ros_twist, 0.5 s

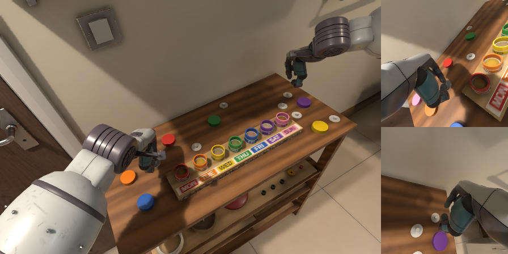R 730 -333 67, -1 -1 -100, 91 -41 -1, 9, tips 24 36 133, 26 77 135, 9 54 93. L 678 268 47, 0 0 -100, -90 44 0, 0, tips 24 -44 133, 27 -69 135, 9 -55 84. Camera 245 283 609, 65 -23 -73, -45 -89 -11

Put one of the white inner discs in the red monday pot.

right_twist: {linear: {x: 0.001, y: 0.000, z: -0.054}, angular: {x: 0.01, y: 0.00, z: -0.02}}
right_gripper: {position: 0.007}
right_thumb: {thumb_x: 0.000, thumb_y: 0.002, thumb_z: -0.001}
right_index: {index_x: 0.000, index_y: 0.001, index_z: 0.000}
right_middle: {middle_x: 0.000, middle_y: 0.000, middle_z: -0.001}
left_twist: {linear: {x: -0.130, y: -0.101, z: 0.067}, angular: {x: 0.00, y: 0.01, z: -0.11}}
left_gripper: {position: 0.000}
left_thumb: {thumb_x: 0.000, thumb_y: 0.000, thumb_z: 0.000}
left_index: {index_x: 0.002, index_y: 0.004, index_z: -0.002}
left_middle: {middle_x: 0.000, middle_y: -0.002, middle_z: -0.006}
